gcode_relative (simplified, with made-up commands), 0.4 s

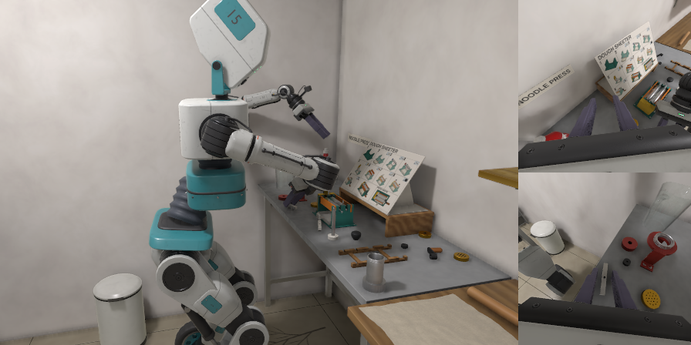R 351 194 31, -30 60 -74, 89 45 0, 33. L 533 313 293, 60 -37 -71, -52 -85 0, 40. Base. Camera 0 -1262 536, 15 96 -24, 99 -15 -1

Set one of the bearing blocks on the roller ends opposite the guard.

T1 G91 G1 X0.0 Y0.0 Z0.0 A0.0 B0.0 C0.0 S0.0
